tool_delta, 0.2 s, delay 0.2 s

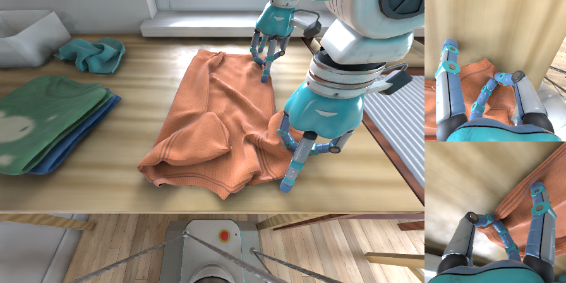R 140 228 420, -6 100 0, -99 -6 12, 0, tips 0 -9 121, 77 0 121, 0 3 118, -75 0 121. L 155 230 138, 14 99 -9, 83 -17 -54, 0, tips 0 8 120, 80 0 120, 0 -4 118, -78 0 121. Base. Head 0 56. Camera 239, 0 83 56, 100 0 0

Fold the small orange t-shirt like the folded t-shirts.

R500503496502500500500t500525479i499500501m500470471r499500500 L498497492501500497500t500476481i500500500m500529472r503500501 B500500500
